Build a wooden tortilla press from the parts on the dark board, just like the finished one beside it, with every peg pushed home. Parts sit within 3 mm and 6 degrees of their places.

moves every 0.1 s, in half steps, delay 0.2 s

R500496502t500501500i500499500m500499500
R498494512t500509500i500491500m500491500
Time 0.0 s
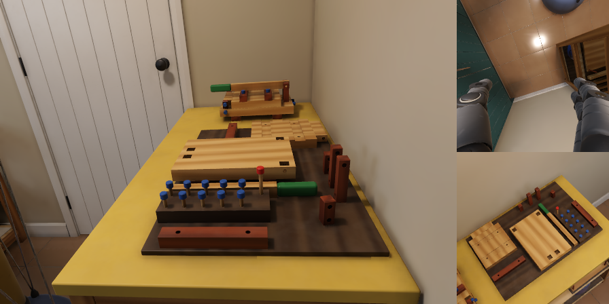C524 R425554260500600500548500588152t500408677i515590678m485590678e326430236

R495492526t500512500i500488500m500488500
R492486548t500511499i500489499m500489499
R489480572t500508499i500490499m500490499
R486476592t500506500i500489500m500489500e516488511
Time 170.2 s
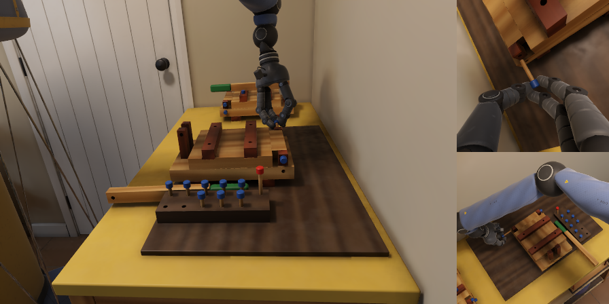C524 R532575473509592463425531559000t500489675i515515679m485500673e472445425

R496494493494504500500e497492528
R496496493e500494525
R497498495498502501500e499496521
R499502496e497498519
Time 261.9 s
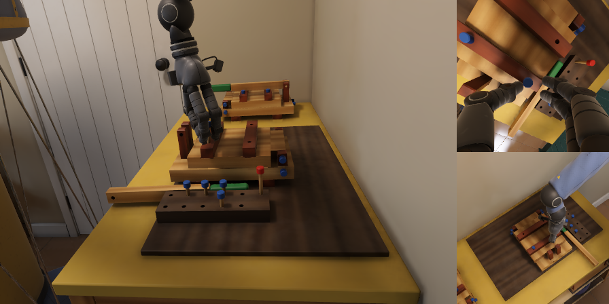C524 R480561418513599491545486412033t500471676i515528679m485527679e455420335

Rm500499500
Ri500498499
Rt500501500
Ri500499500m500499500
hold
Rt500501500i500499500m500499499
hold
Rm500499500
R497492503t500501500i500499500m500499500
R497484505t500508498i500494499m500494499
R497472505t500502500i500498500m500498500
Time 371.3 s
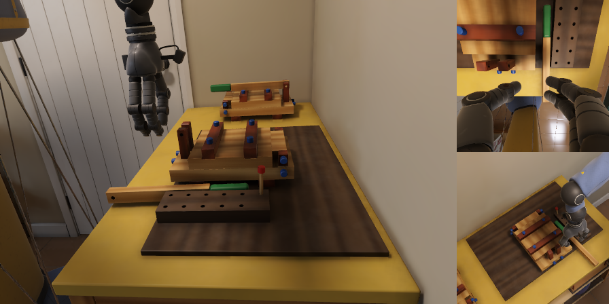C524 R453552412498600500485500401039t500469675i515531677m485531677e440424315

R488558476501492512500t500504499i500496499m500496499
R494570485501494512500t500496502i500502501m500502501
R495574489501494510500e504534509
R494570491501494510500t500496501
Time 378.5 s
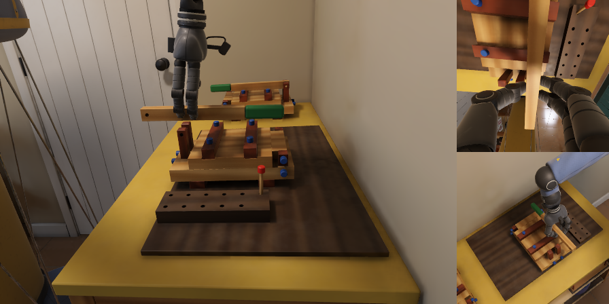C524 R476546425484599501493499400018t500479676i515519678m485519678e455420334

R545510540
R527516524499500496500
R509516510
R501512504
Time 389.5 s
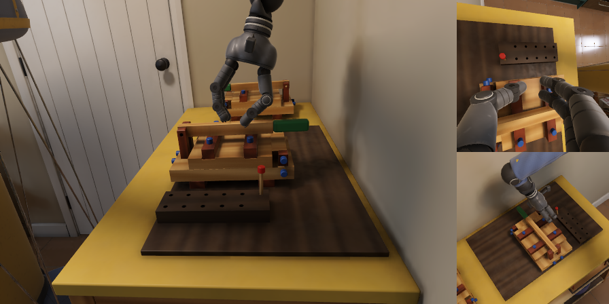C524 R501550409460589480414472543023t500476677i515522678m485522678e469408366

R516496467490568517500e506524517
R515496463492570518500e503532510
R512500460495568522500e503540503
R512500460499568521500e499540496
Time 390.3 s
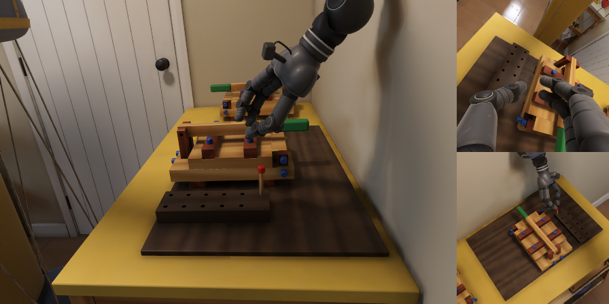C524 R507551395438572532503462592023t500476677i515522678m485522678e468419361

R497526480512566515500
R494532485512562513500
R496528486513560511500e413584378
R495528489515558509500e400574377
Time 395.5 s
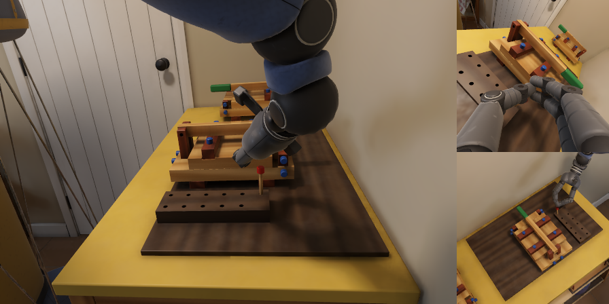C524 R508557389480557580574456550000t500495673i515503675m485504676e426447306

Rm500488494
R496496501500500500500t500511495i500491497m500491496
Rt500505497i500495499m500495498
Rt500500499i500500501m500499500
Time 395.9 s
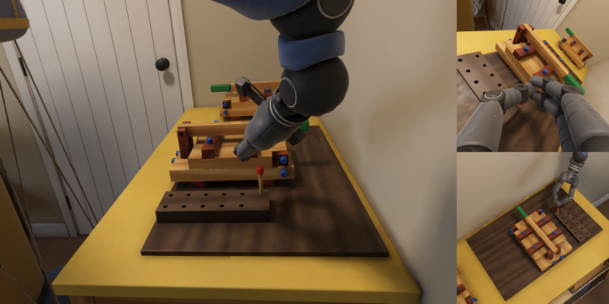C524 R508557389478557579573456552000t500494674i515504675m485504676e428447307

Rt500495502i500504502m500503502
Rm500503501
Ri500503501
Rt500499500
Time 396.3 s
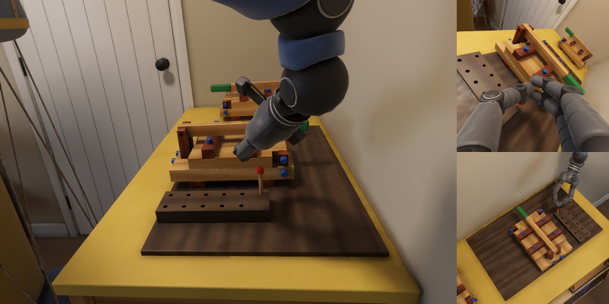C524 R508557389477557579573456553000t500490675i515507677m485507677e428447307

R498498501t500498500i500502500m500502500
R498500501t500493501i500508501m500508501
R498504501502498501500t500488501i500514501m500514501
R498506501504498501500t500489501i500513501m500513501
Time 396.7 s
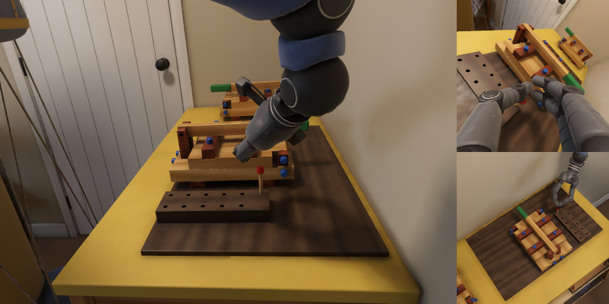C524 R508557389477557579573456553004t500485676i515512678m485512678e428447307

R501508502504498501500m500508500
R499510498505498503500
R499512498507498502500
R500512500507498502500
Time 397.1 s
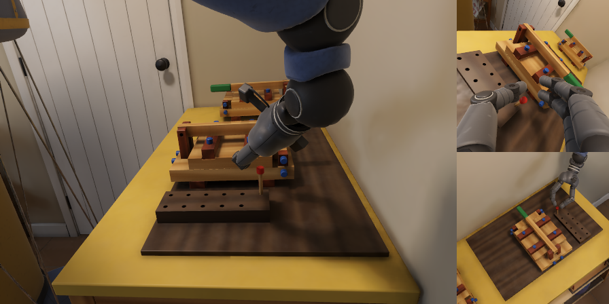C524 R508559388475554581573456552023t500476677i515522678m485522678e431449310

R500512500505498503500
R502512499505498503500
R500510500505498503500
R500508500504498501500
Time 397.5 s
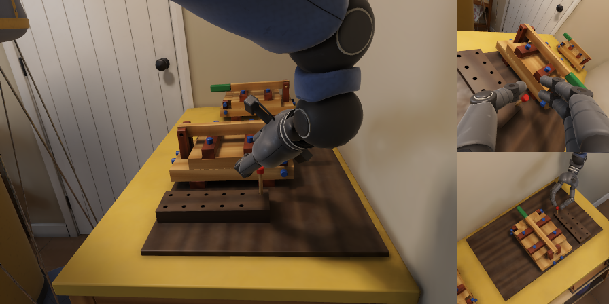C524 R509562388473549583573455551024t500476677i515522678m485522678e435451315

R498508501502498501500
R496504501
hold
R496498501500500500500
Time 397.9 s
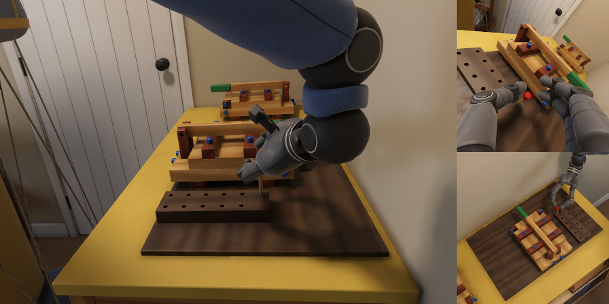C524 R509565388471547583573454551024t500476677i515522678m485522678e438452318

hold
hold
hold
hold
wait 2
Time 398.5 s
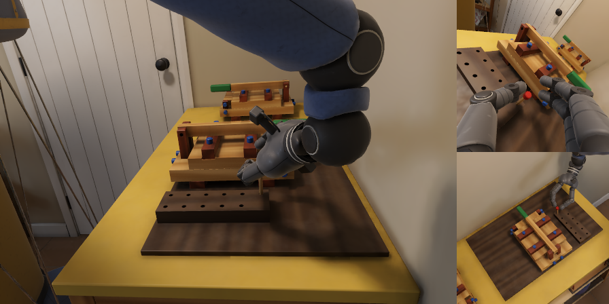C524 R509565387471547583573454551024t500476677i515522678m485522678e438452319

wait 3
R494496502
hold
hold
R496504501
R494510502
R494516502501502502500
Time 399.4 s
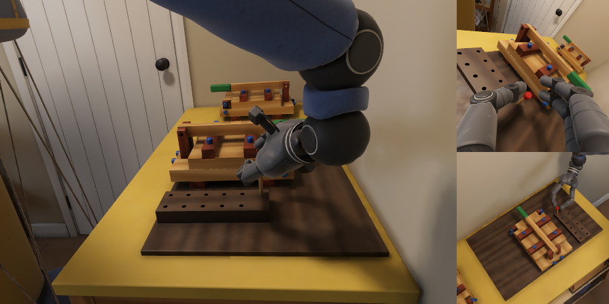C524 R509565387471547583573454551024t500476677i515522678m485522678e438453319

R494520502
R497518503
R497510505
R497502503
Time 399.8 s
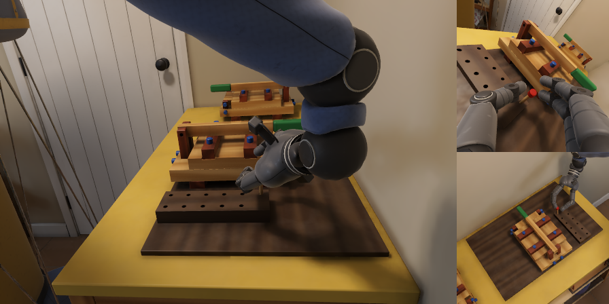C524 R509570387472546584574455550024t500476677i515522678m485522678e438456320

hold
hold
hold
hold
R499498502t500505500i500494500m500495500
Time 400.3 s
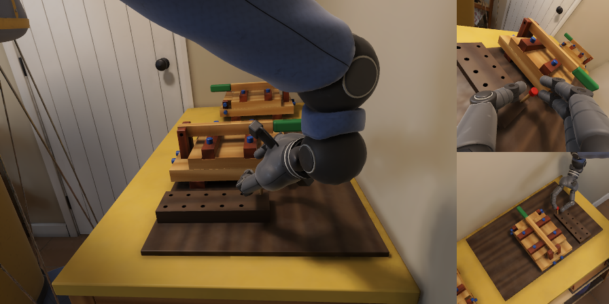C524 R509570387472547584574455550024t500476677i515522678m485522678e438456321

R499500502
Rt500505500i500494500m500495500
Rt500505500i500494499m500495500
Rt500505500i500494499m500495500
Rt500505500i500494500m500495500
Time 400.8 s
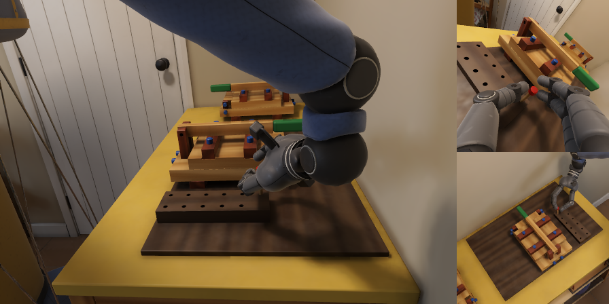C524 R509571387472547584574455550011t500482677i515515678m485517678e439456321

Rt500499500i500495500m500500499
Ri500495500m500500499
Rt500506498i500498499m500494498
Rt500516494i500492496m500488496
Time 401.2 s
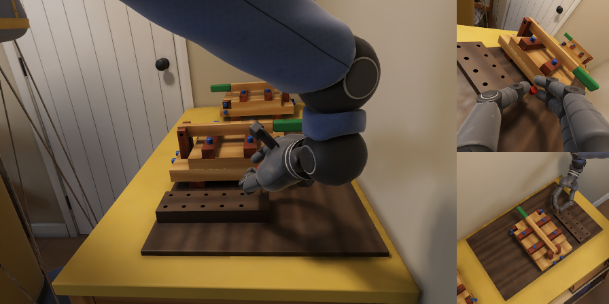C524 R509571387472547584574455550007t500483677i515510678m485516678e439456321

R497494503t500523489i500487493m500482493
R497490503t500522489i500487494m500479492
R497484503t500518491m500479491
R496478507t500515493i500494497m500484493
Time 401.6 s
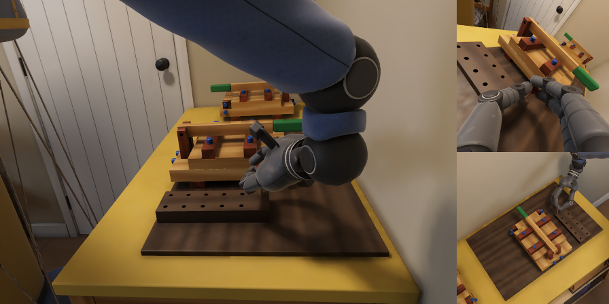C524 R509571387472547584574455550000t500490674i515502674m485514678e439456321

R496478507i500493496
R494482510500500500500t500515493
R494488510t500512494i500494497m500491496
Rt500508496i500497499m500496499
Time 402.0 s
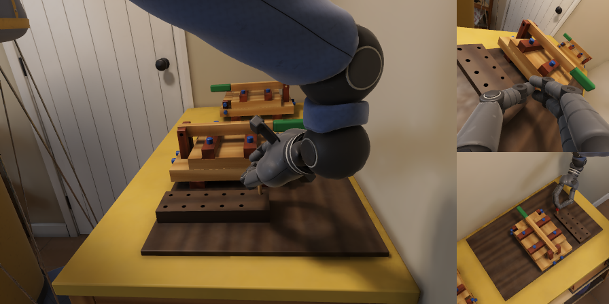C524 R509567386472547584574455550000t500493674i515502674m485506675e437454319

Rt500504498i500499500m500499500
Rt500500501i500501501m500502501
Rt500500501i500501501m500502501
Rt500501500i500500501m500501501
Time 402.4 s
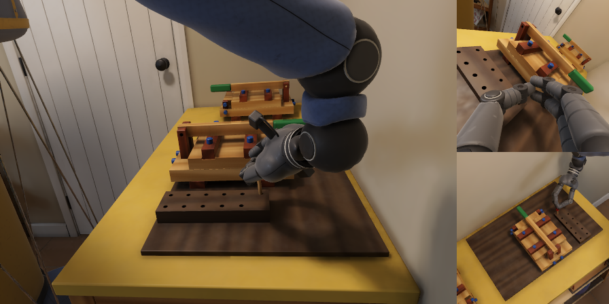C524 R509567387472547584574455550000t500493674i515504675m485505675e438454319

Rt500503499i500499500m500499500
Rt500504498i500497499m500498499
R497494503t500502499i500499500m500499500
R497492503t500494500i500507501m500506501
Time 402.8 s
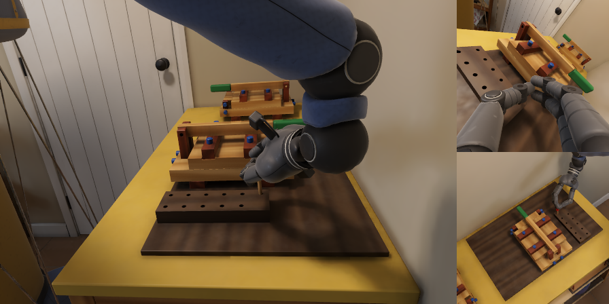C524 R509567387472547584574455550000t500493675i515505676m485507676e437454319

R497490503t500486502i500515502m500513502
R495488503498500499500t500484502i500515502m500515502
R493490504497500495500i500512501
R491492506494500493500t500495500
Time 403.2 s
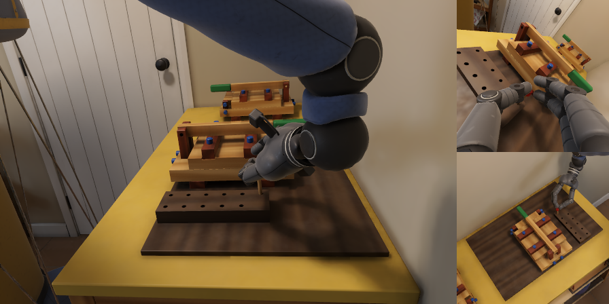C524 R509565387472548583574455550017t500479677i515518678m485519678e437453318

R489496507494500493500i500503500
R492496508494500491500
R491496506494500493500
R493494506494500493500
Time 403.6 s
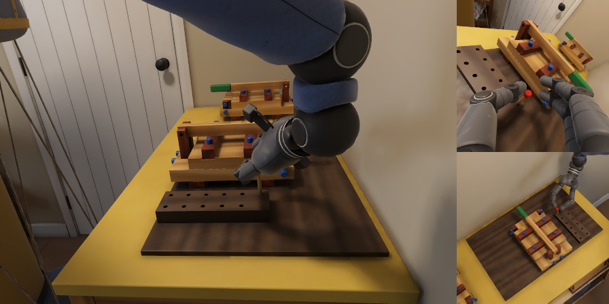C524 R508565388475552581571453552024t500476676i515522678m485522678e433452313

hold
hold
hold
hold
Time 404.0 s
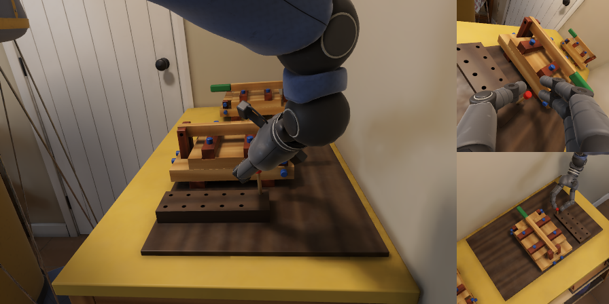C524 R508565389476555580570452554024t500476676i515522678m485522678e431451311

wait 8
R497498505
hold
hold
R498496501
hold
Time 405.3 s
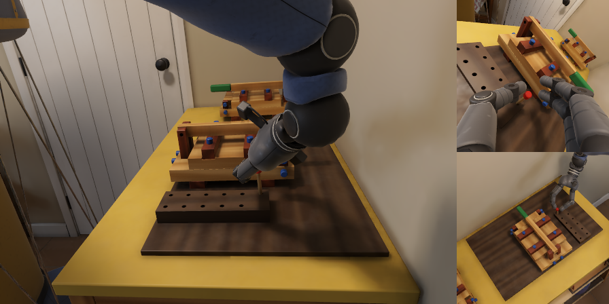C524 R508565389476555580570453554024t500476676i515522678m485522678e431452311

hold
R497504503501500502500
R497512503
R497518503501502504500
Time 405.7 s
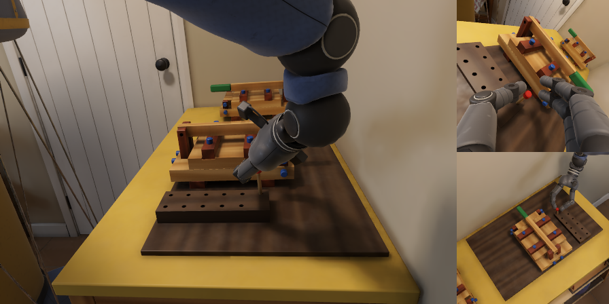C524 R508565389476555580570453553024t500476676i515522678m485522678e432452312

R496520501
R497516503
R497508503
R498502501
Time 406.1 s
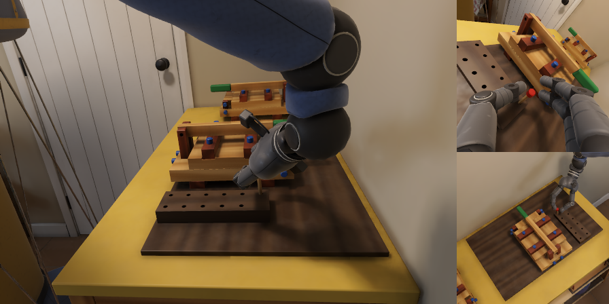C524 R508570389475554581572454552024t500476676i515522678m485522678e433455314

hold
hold
hold
hold
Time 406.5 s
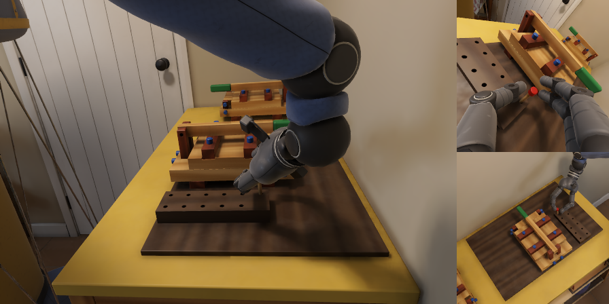C524 R508571389476554581571454553024t500476676i515522678m485522678e433455314

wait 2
Rt500504500i500495500m500494499
hold
Rt500504500i500495500m500494500
Rt500504500i500495500m500495500
Rt500504500i500495500m500495500
Rt500504500i500495500m500500499
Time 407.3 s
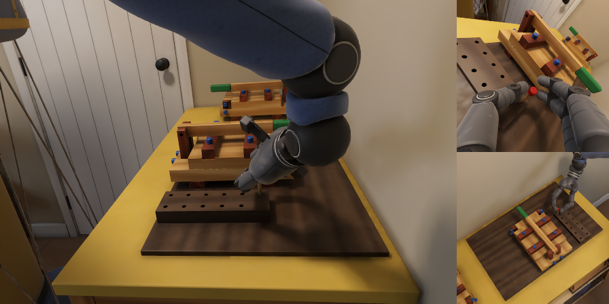C524 R508571389476554581571454553013t500481676i515517678m485516678e433455314

Rt500501500i500495500m500501500
Rt500499500i500495500
Ri500495500
Rt500503499i500499499m500498499
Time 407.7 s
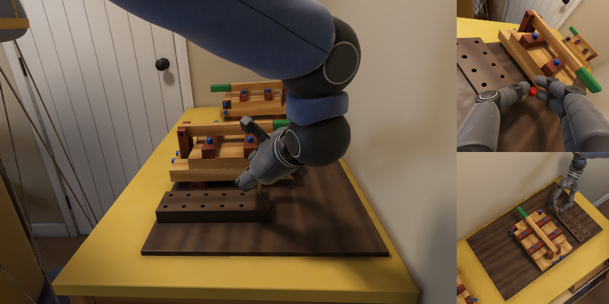C524 R508571389476554581571454553008t500482677i515510678m485517678e433455314

Rt500507498i500497498m500495498
Rt500510496i500495497m500492497
Rt500509497m500492497
Rm500491497
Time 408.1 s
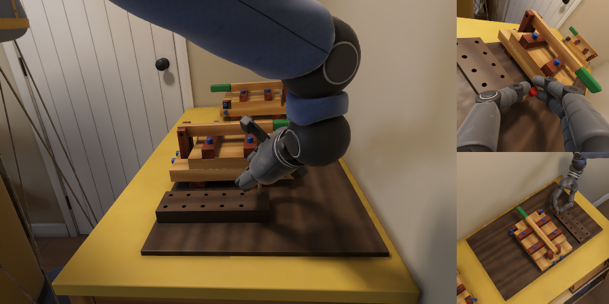C524 R508571389476554581571454553003t500486676i515507676m485516678e433455314

Rt500506498
Rm500490497
hold
Rt500507498
hold
Rt500510496i500497499m500488496
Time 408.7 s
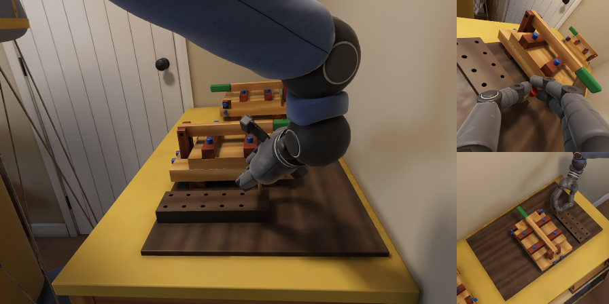C524 R508571389476554581571454553001t500486676i515504675m485516678e433455314

R497498503t500510495m500487495
Rt500511495i500496499m500486495
R497494503
R496488501
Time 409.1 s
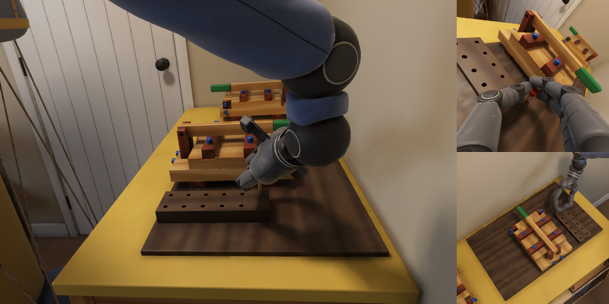C524 R508571389476554581571454553000t500487676i515502675m485517678e433455315

R496480501
R497478503
R497480503
R497486505
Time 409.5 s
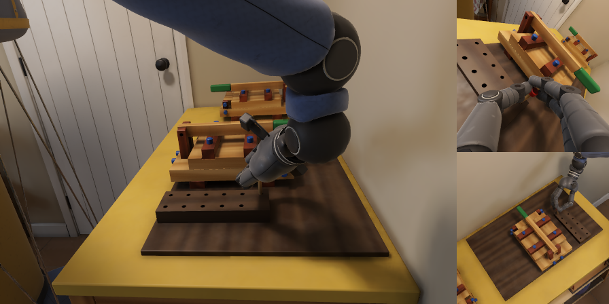C524 R508569389476554581571454552000t500487676i515501675m485517678e432454313

R497492503
hold
hold
hold
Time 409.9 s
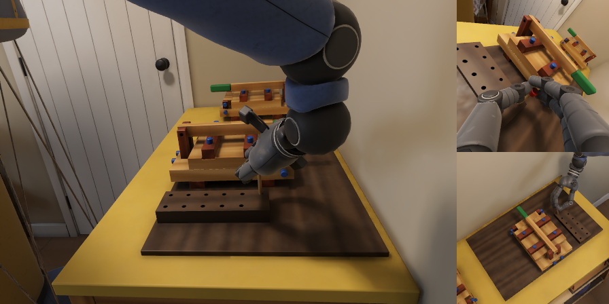C524 R508567389476554581571454553000t500487676i515501675m485517678e432453313

hold
hold
Rt500510496m500485494
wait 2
R497490503
R497482503498498501500
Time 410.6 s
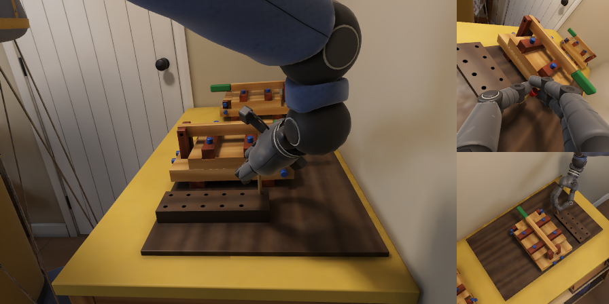C524 R508567389476554581571454553000t500487676i515501675m485516678e432453313

R497470503496494499500
R493460504493486496500
R487456505488472493500
R484454510481460489500
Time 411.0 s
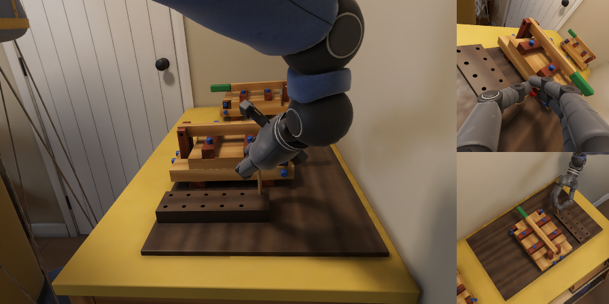C524 R508563389474556579569454555000t500487676i515501675m485516678e433449312

R479458514477450483500
R472464513474444480500
R466472513475440475500
R460480512476440473500
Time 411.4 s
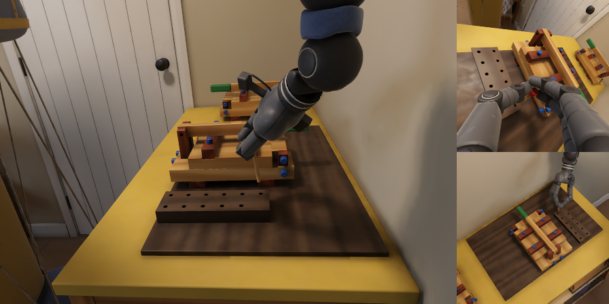C524 R503554391458571557540458582000t500487676i515501675m485516678e444434320

R455488512480440472500
R454492514484440471500
R453494516488440468500
R452496514491440467500
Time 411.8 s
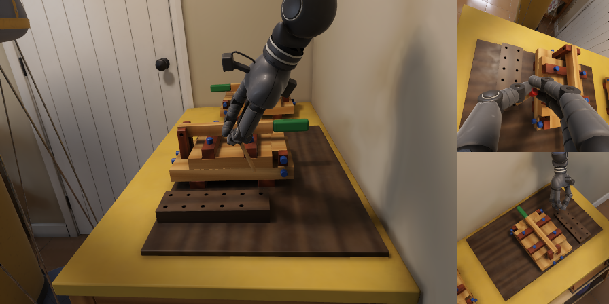C524 R494552392457586527493467594000t500487676i515501675m485516678e447422323

R452496513496442468500
R452496513500442467500
R452494513504442466500
R452494513508442467500
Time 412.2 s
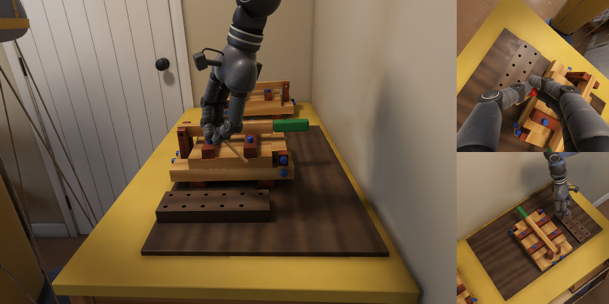C524 R486553394470595509452477584000t500487676i515501675m485516678e444416319

R451496509513444470500
R453496508515444471500
R453498508518444473500
R454500508520444474500
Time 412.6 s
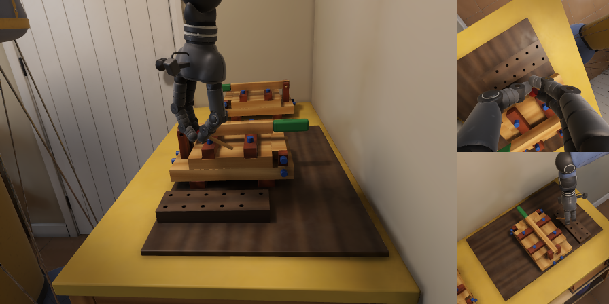C524 R477552396490599507417488554000t500487676i515501675m485516678e434415308

R460510506525442477500
R468518504528442480500
R474526503530444482500e429522450
R480532501531444486500
